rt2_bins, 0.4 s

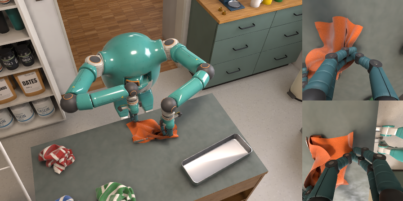R 393 -91 899, 9 1 -100, -100 -1 -9, 0, tips 0 1 144, 12 9 145, -12 3 147. L 545 40 924, -1 0 -100, 99 17 -1, 0, tips 0 2 144, 12 2 144, -12 -5 146. Base. Camera 1274 -280 2101, -62 20 -76, 32 95 -1

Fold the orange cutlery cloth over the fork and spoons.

0 128 128 128 128 128 128 255 128 128 128 128 128 128 128 128 128 136 129 127 127 128 124 255 128 124 126 128 131 126 128 132 126 128 128 128
